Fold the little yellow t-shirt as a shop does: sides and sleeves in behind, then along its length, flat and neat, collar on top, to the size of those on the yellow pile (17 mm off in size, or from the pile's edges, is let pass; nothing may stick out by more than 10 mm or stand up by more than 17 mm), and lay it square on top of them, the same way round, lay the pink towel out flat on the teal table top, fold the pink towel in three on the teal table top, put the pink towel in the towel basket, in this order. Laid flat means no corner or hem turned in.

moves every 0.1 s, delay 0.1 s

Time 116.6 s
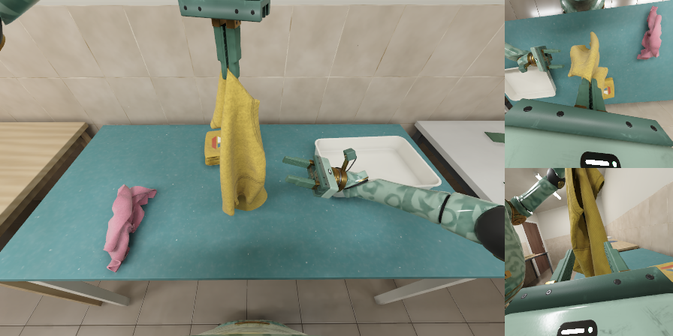C549 R521595328405469499499500600055e606575276 L491537327500600500405500531003e431506296 E500549

hold
L500500499
hold
hold
L500499499500501500500
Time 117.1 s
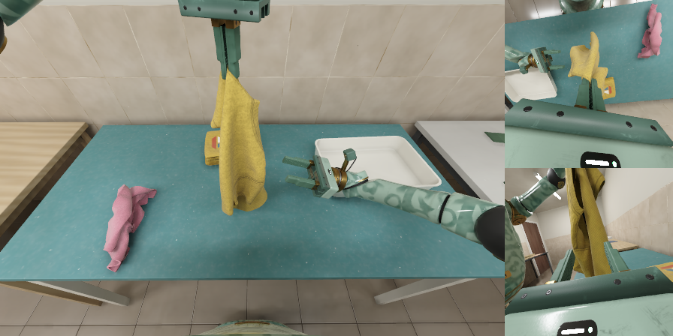C549 R521595328405469499499500600055e606575276 L491537327500600500406500533003e431506296 E500549

hold
hold
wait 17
R498501496
R496502494500500500497
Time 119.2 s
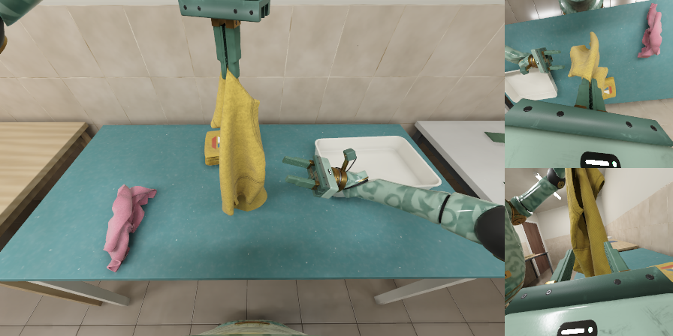C549 R521595328405469499499500600055e606575276 L491536327500600500406500534003e431506296 E500549

R494502492
R493502490
R492502489
R492503489499500499500
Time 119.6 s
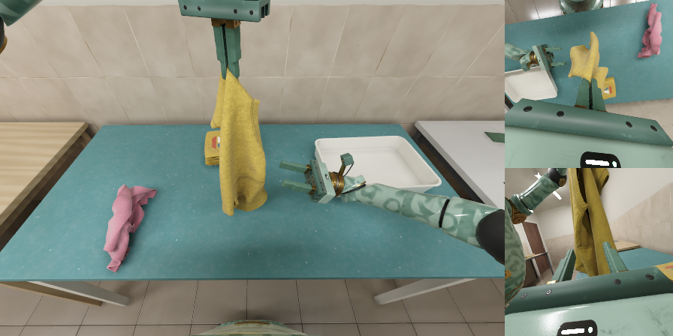C549 R518596324405469499499500600052e607576275 L491536327500600500406500534003e431506296 E500549

R491503489
R491502491500500500496e500500500
R491501493
R490501495
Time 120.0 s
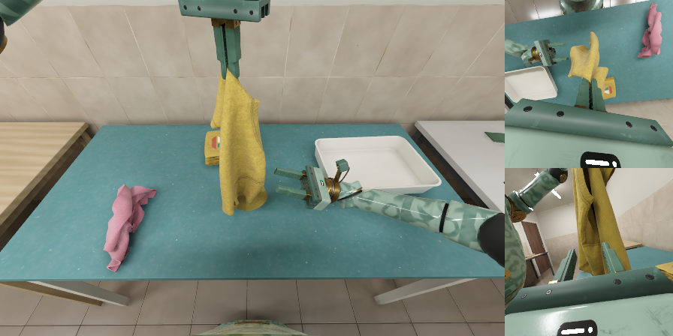C549 R515598320405469499499500600048e607577274 L491536327500600500406500534003e431506296 E500549

R490500497
R489498499
R488497499
R488496500
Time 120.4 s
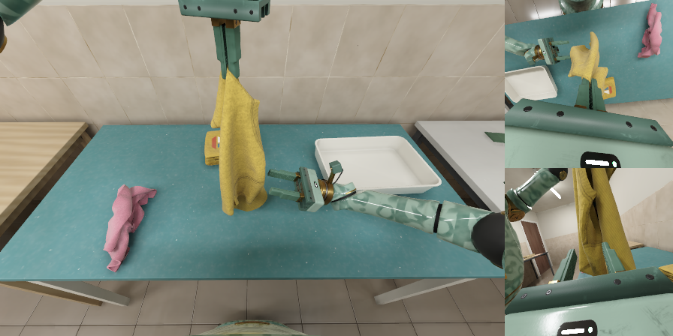C549 R510597319405469499499500600048e606577275 L491536327500600500406500534003e431506296 E500549

R488495500
R488495499
R488495499
R490496500
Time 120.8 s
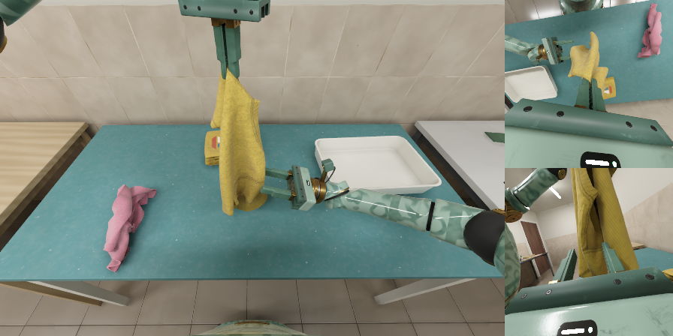C549 R505596319405469499499500600048e604578276 L491536327500600500406500534003e431506296 E500549

R492496500
R494497499
hold
hold
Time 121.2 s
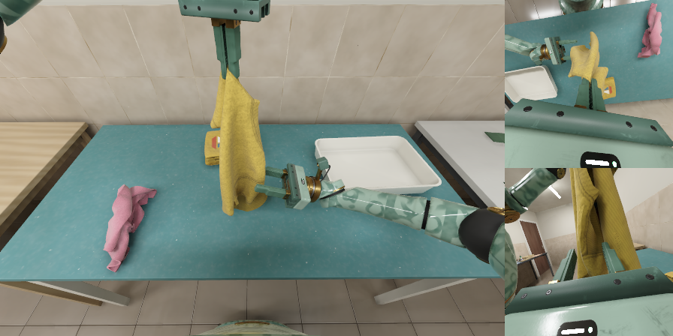C549 R502594319405469499499500600048e602578277 L491536327500600500406500534003e431506296 E500549

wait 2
R500500500500500500488
R500500500500500500473
hold
R500499500500500500490
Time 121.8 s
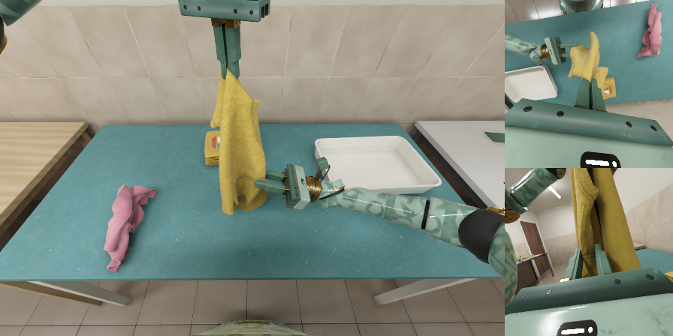C549 R502594319405469499499500600021e602578277 L491536327500600500406500534003e431506296 E500549

R500499500500500500490
R500499500500500500495
R500500499500500500495
hold
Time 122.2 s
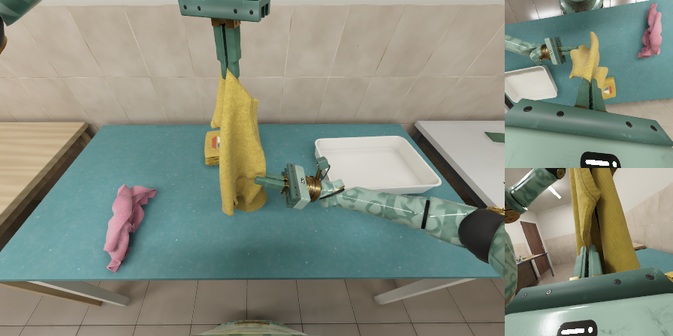C549 R502594319405469499499500600003e602578277 L491536327500600500406500534003e431506296 E500549

hold
R500499500
hold
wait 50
R502498499500500499500 L498500499500497499500
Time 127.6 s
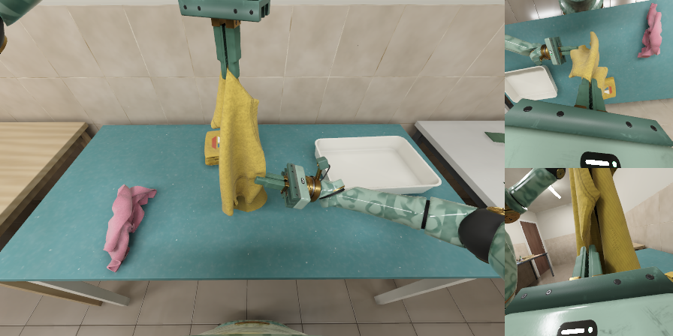C549 R502594319405469499499500600003e602578277 L491536327500600500406500534003e431506296 E500549

R505497500500500497500 L497500499500494499500
R506495500500500495500 L495501499499492498500
R507494500500500493500 L495501498499491497500
R508492500500499492500 L494501498498489497500
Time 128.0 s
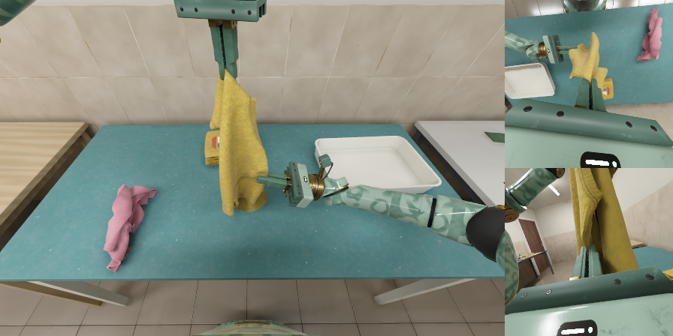C549 R503593319404473499499500600003e605576277 L490537327501600499404502526003e429506296 E500549

R509492500501499492500 L493501498498487497500
R510491499501500491500 L492502498498486496500
R510490499500500490500 L491502498498485496500
R510490500500500489500 L491502498498484496500
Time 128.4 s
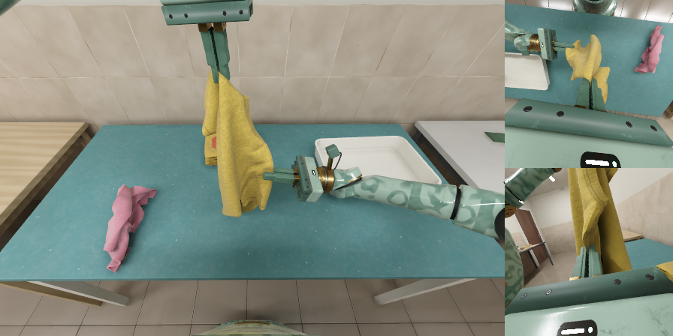C549 R507590319401485499499500600003e611568277 L487538327507600498401507508003e423507295 E500549

R510489500500499489500 L491502498498483496500
R510489500500499489500 L491502498498483496500
R510489500500500489500 L490502497498483495500
R509488500501500489500 L490502497497483495500
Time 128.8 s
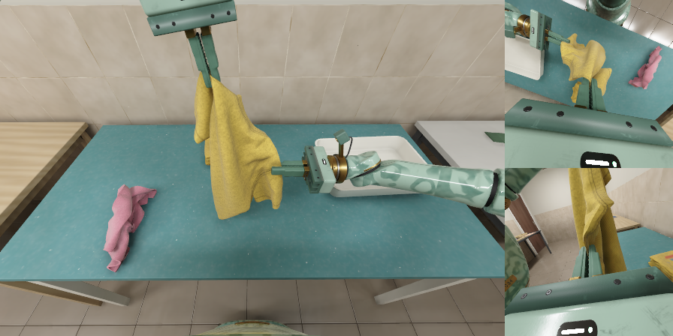C549 R512586320400501499499500600003e617557276 L483539326513599497402513483003e416508293 E500549

R508488500501500489500 L490503498497483496500
R508487501500499488500 L491503498498483496500
R507488500500499489500 L492502498498484496500
R505488500500500490500 L491502498498485496500
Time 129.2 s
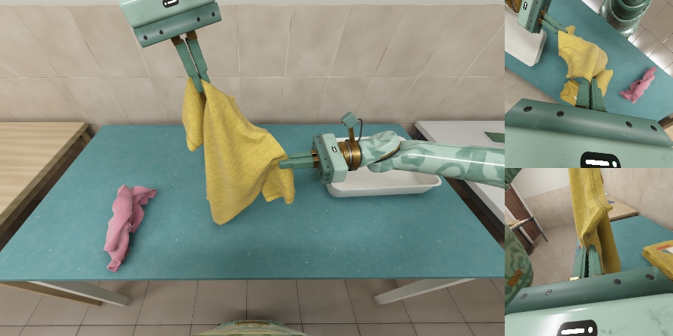C549 R516581320402518499499500600003e620545276 L479541325521598499411518458003e408509291 E500549

R504488500500500490500 L492502498498485496500
R503488500500499490500 L492503498496486495500
R502488500500499490500 L492503498495487495500
R502487500500500489500 L492503498494487495500
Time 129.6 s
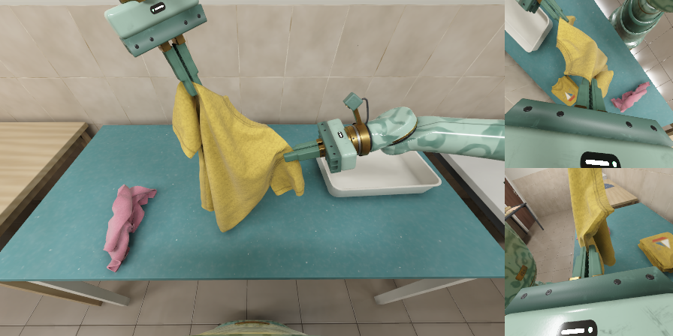C549 R518576320405532499498500600003e621534276 L476542325527596500424521439003e402511288 E500549

R502485500501500489500e494466500 L492503498493486495500e493501497
R502484500501500489500 L492503497493486495500e487502492
R502484501500500489500 L491504497494485495500
R502484501500500489500 L491504498494485495500
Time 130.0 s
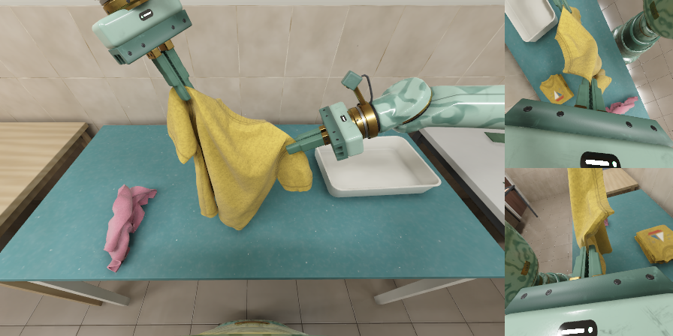C549 R519570321412547499499499600003e618521276 L472544324534594497440520423003e396512285 E500549

R502483501500500488500 L491503499493486494500
R501483501500500488500 L491504498493486494500
R501483501500500489500 L491504498493486495500
R501483501500500489500e489479498 L492504498493486495500
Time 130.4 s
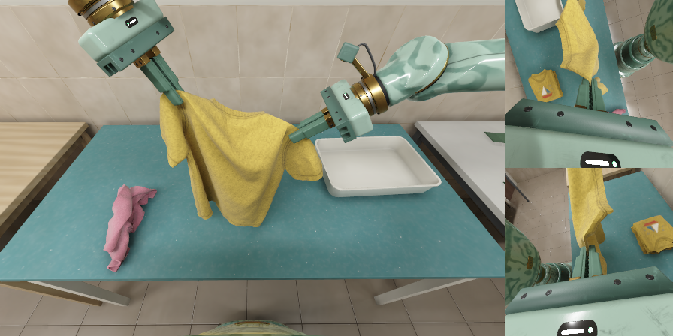C549 R520563321421561499499500600003e614508275 L468546323542590497460516410003e390515281 E500549

R501484500500500489500e489483499 L493503498494486495500
R501486500500499490500e490485499 L493503498495487496500
R501485501500500491500e490486499 L493503498494488496500
R501486501500500492500 L494503498495489496500
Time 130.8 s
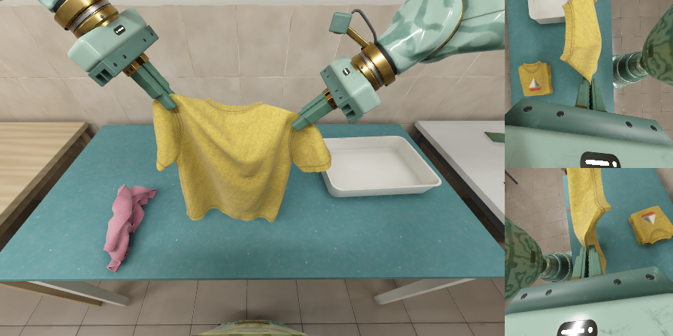C549 R520557322431573499498500600003e609499274 L465547323549587498480509402003e385518277 E500549

R501488500500500493500 L494502498496491496500
R500490500500500494500 L495502499496492497500
R500491500500500494500 L496502499496493497500
R500493500500500495500 L497502499498495498500
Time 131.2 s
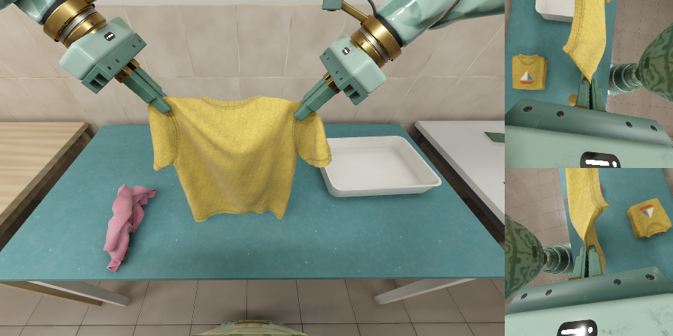C549 R521551322440580499499500600003e605494274 L463548322554584500495503400003e382520274 E500549

R500495500 L498501499498496499500
R500497500500500499500
L500499500500499500500
hold
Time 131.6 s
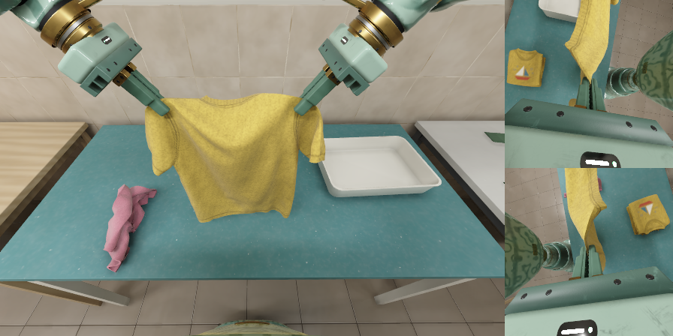C549 R521549323444583499499500600003e602491273 L462549322556583501501500400003e380520272 E500549

hold
hold
hold
hold
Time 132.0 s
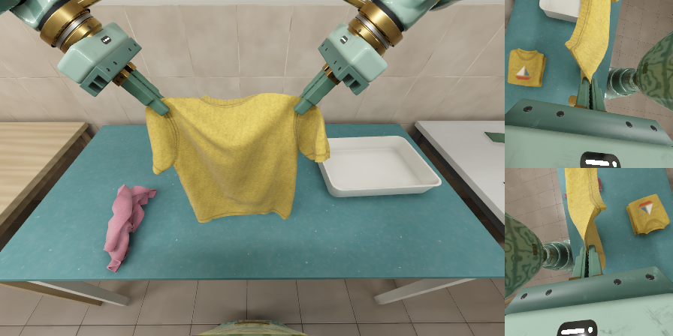C549 R521549323444583499499500600003e602491273 L462549322556583501502500400003e380520272 E500549

hold
hold
hold
hold
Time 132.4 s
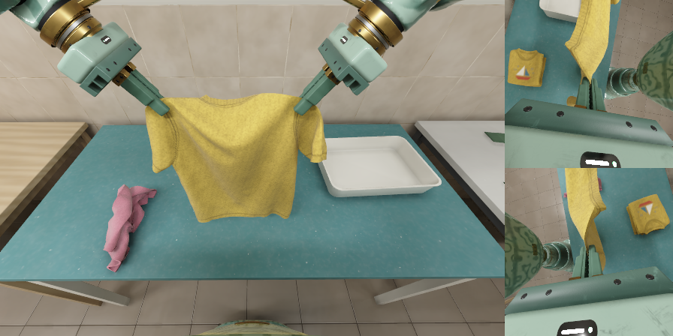C549 R521549323444583499499500600003e602491273 L462549322556583501502500400003e380520272 E500549

hold
hold
hold
hold
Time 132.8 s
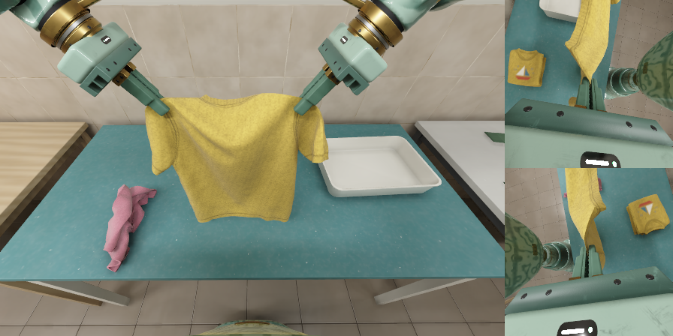C549 R521549323444583499499500600003e602491273 L462549322556583501502500400003e380520272 E500549

hold
hold
hold
hold
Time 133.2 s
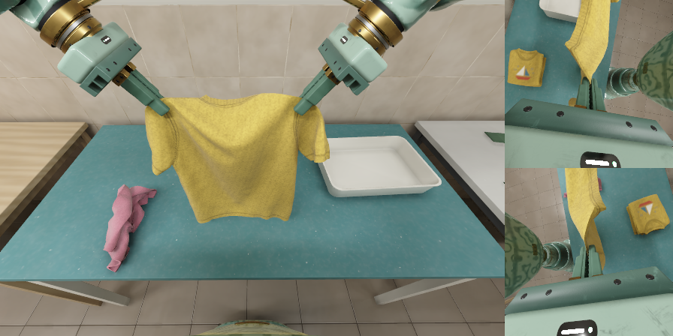C549 R521549323444583499499500600003e602491273 L462549322556583501502500400003e380520272 E500549

hold
hold
hold
hold
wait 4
